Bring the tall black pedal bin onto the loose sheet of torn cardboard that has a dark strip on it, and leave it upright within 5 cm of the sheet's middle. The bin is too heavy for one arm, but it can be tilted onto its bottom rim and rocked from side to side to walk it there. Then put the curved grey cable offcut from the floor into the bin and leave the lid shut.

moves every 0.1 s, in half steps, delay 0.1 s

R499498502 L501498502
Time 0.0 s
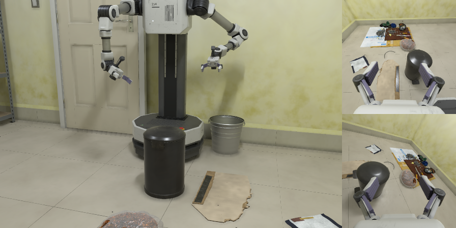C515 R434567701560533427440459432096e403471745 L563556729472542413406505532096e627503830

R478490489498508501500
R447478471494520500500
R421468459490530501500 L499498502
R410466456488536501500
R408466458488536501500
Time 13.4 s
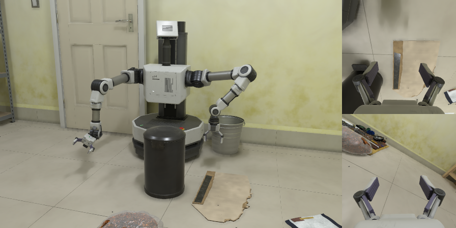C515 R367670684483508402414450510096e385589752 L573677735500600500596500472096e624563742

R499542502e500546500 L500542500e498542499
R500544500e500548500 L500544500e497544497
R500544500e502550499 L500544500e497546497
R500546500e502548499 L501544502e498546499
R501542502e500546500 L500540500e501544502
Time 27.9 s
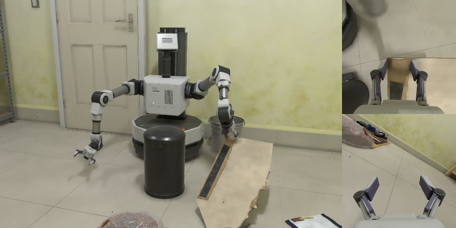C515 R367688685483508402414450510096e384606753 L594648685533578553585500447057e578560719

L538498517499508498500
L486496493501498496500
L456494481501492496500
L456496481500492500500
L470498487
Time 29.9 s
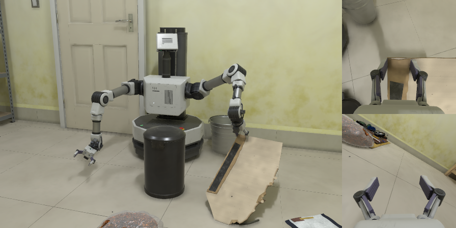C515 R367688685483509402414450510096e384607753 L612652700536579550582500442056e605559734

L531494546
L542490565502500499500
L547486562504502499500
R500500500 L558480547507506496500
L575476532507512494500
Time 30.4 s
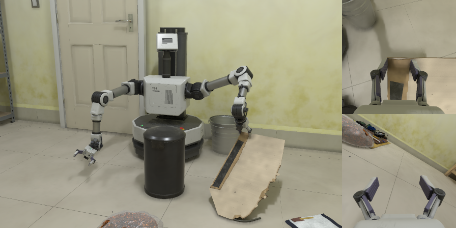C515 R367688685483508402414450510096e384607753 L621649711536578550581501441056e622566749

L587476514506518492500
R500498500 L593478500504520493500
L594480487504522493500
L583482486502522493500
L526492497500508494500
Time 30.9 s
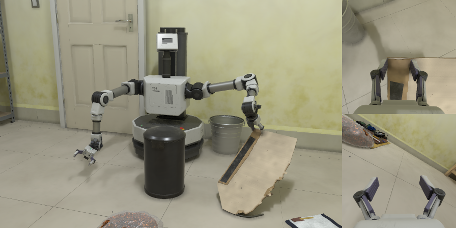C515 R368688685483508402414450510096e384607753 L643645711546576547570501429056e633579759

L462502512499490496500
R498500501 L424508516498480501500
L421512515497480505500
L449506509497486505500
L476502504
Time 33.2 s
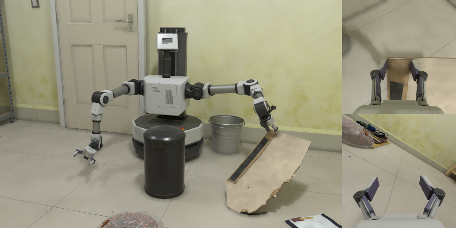C515 R367688685483508402414450510096e384607753 L665644707553575539558501419057e637587762

L593472484504520491500
L540486494500510494500
L483496505499498496500
L449504511498490499500
L450508513499488502500
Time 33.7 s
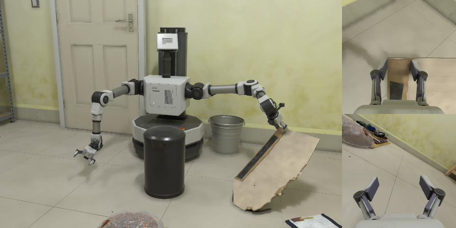C515 R367688685483509402414450510096e384607753 L672641705558573536553500415056e637588763

L468506511
hold
hold
hold
L529512492497508503500
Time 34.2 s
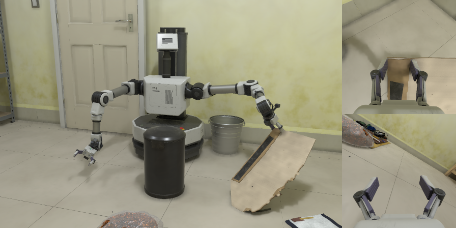C515 R367688685483509402414450510096e384607753 L667642706556573539557500418056e637588763

L561526480496518507500
L582526474496522507500
L586512475497522503500
L590502482496520499500
L593496492495516497500
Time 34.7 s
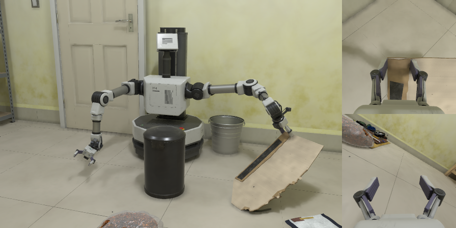C515 R367688685483509402414450510096e384607753 L686648701557577529544502410056e635586759

L594498504497512497500
L592502513498510499500
L590504520
L587502524498506499500
L579494527499504496500
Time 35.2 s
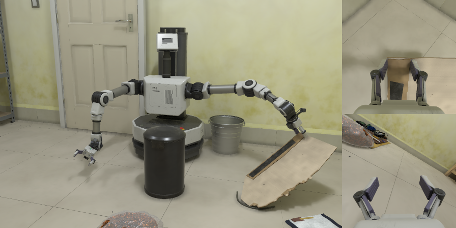C515 R367688685483509402414450510096e384607753 L706649704558578524537501407057e633587756

L569486525
L541484516498500494500
hold
L502494501
hold
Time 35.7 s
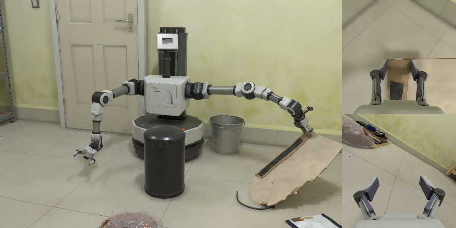C515 R367688685483509402414450510096e384607753 L717648708560577523536500407056e631590751

hold
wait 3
L497496503
hold
hold
hold
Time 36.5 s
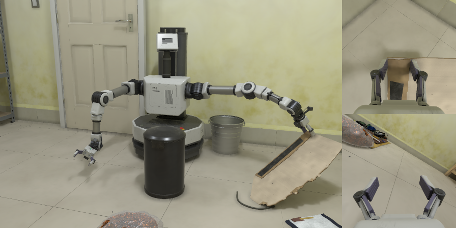C515 R367688685483509402414450510096e384607753 L717648708560577523536500407056e631590751

L497456513497498505500
L489420520494496510500
L456420499495496512500
L424452471
R500500500 L401478454501498504500
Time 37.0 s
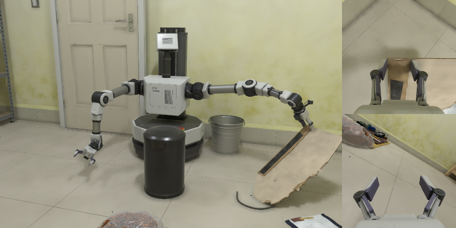C515 R367688685483508402414450510096e384607753 L712636708555580522538500407057e634585758

L392490452500500506500
L389498457
L391500465501498504500
L411506484503496497500
L434516501506496492500
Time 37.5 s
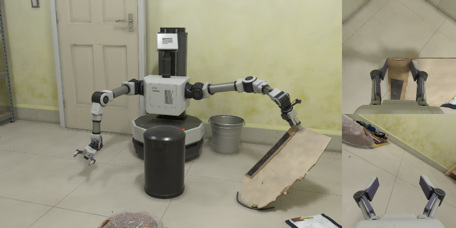C515 R367688684483509402414450510096e384607753 L687634697555580523539500408057e634580759

L458532515505498488500
L481538522505498488460
L505530517502500493460
L511510510501500498460
L505498505502500499477
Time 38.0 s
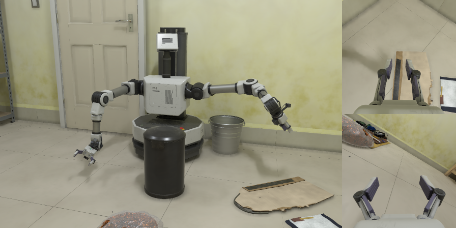C515 R367688685483509402414450510096e384607753 L682642700561575527540500408010e636587762

hold
L499498502500500500500
L495498495494498502540
L483502476480492503540
L469504454470486504540
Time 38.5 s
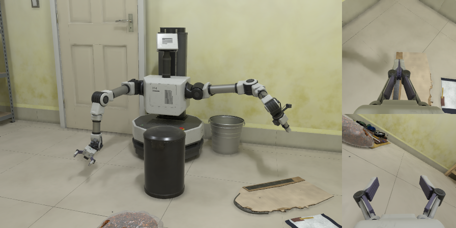C515 R367688685483509402414450510096e384607753 L681642700561575527541500409001e636586761

L460512442464484505539
L452518436463482508500
L447526433461480510500
L442528430463480510500
L438530430464478512500
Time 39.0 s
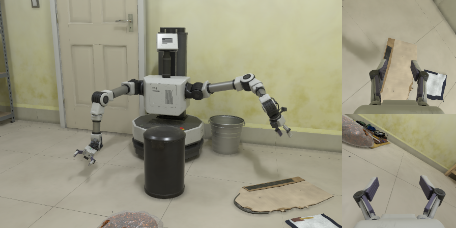C515 R367688685483509402414450510096e384607753 L670647684553584511555475420060e627575750

L434534431464478514500
L431536434465478516500
L427540435467478515500
L425544435469476516500
L423548438470476518500
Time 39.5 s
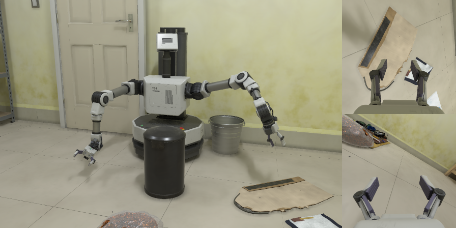C515 R367688685483509402414450510096e384607753 L654656667544590497572463442060e615572737

L422552440470474518500
L421554442470474518500
L419556445472474520500
L418560447472474520500
L419562451472472520500
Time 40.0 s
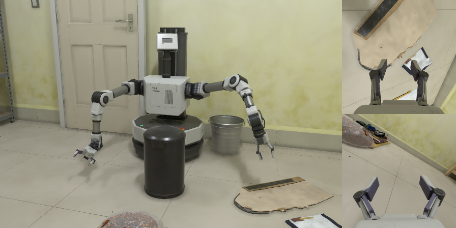C515 R367688685483509402414450510096e384606753 L634670653533593484588464469060e602576724

L418566456475472521500
L419566461475472523500
L418568466477472523500
L420570472477472521500
L421572473479470522500
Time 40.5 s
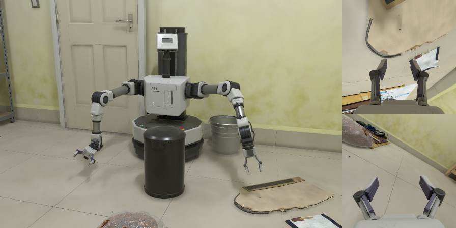C515 R367688685483509402414450510096e384606753 L615687642522593472597476498059e590585715

L420576480479470522500
L423574483479470522500
L425576491479470522500
L436564494485474521500
L461538500491484513500
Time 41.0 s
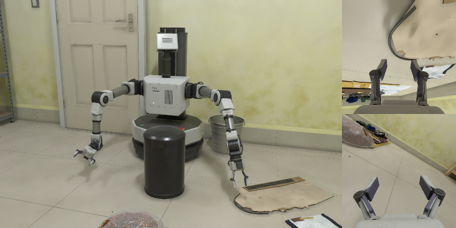C515 R367688685483509402414450510096e384606753 L596707638515591462596496526060e577598709

hold
hold
hold
L500518492498500501462
L499540480498500499500
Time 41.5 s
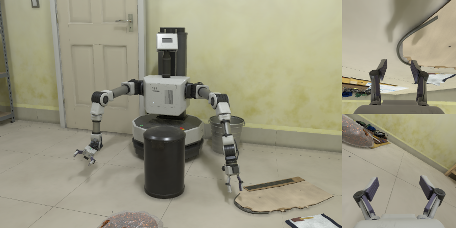C515 R367688685483509402414450510096e384606753 L593710638513591460595500531060e576601708

L500558475498500499500
L500554475498500499500
L501546481
L499536488
L500528492
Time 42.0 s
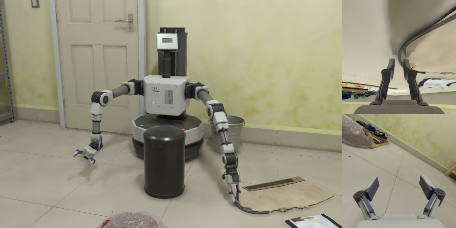C515 R367688685483509402414450510096e384606753 L593723632514590459595500531022e571620709

L502524493
L501516498
L500506500498500501500
hold
L500502500500500500490
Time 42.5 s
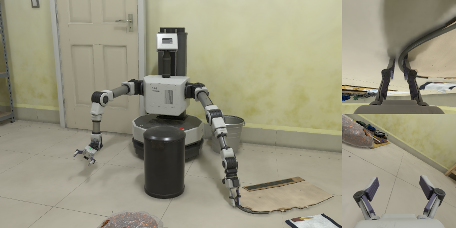C515 R367688685483508402414450510096e384607753 L593727631513590458595500531021e570625710

L500502500500500500490
L498502501500500500484
hold
hold
hold
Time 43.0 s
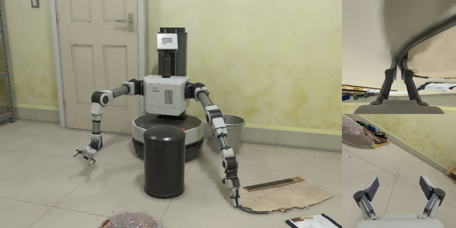C515 R367688685483508402414450510096e384607753 L593727631514590459595500531009e570626710

L499498502
L500482506
L499462511
L501444510
L499442513
L499444511
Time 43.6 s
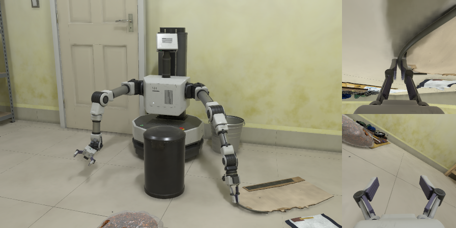C515 R367688685483508402414450510096e384606753 L593720632514590458595500531009e572612708

L499446511
L500464506
L499482504
L499496502500500500500
hold
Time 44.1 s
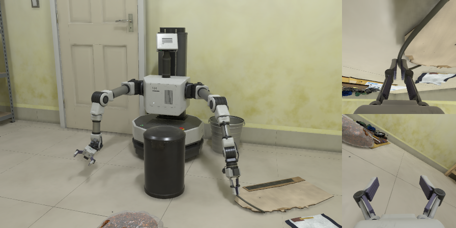C515 R367688685483509402414450510096e384606753 L593712634513590459595500531009e574604708

hold
L513460488496496501500
L527422476492492502500
L540396471490490503500
L548400477490488503500
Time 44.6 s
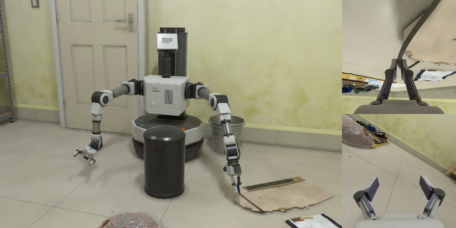C515 R367688685483508402414450510096e384606753 L596702631514589456594502534009e579596709

L560406490494484502500
L568412505499482502500
L576428529505478503500
L581444549509476504500
L580464566513474503500
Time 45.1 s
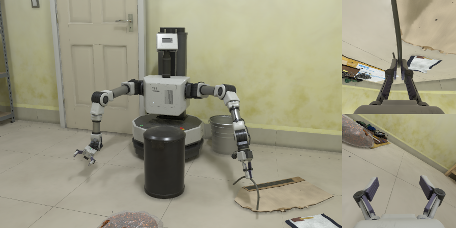C515 R367688685483508402414450510096e384607753 L610683631517588456589505545009e589585714

L574480578518472504500
L569494587519472503500
L564502595521474501500
L558510601523474500500
L552514602525474500500
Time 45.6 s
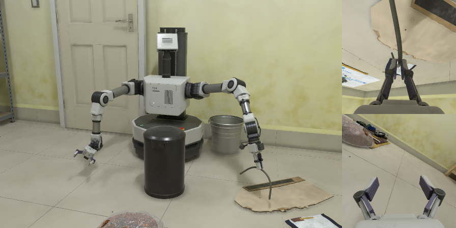C515 R367688685483508402414450510096e384607753 L630679652523594474575500566009e607578727

L547518606525474500500
L543520607524476498500
L538522606524476496500
L535524607525476493500
L529524610523476492500
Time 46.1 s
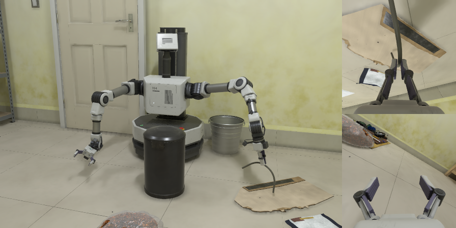C515 R367688685483508402414450510096e384607753 L641685677527596497560485579009e620581738

L525526611523478492500
L522526612522478490500
L517528611522476488500
L511530611519476485500
L506536608518478483500
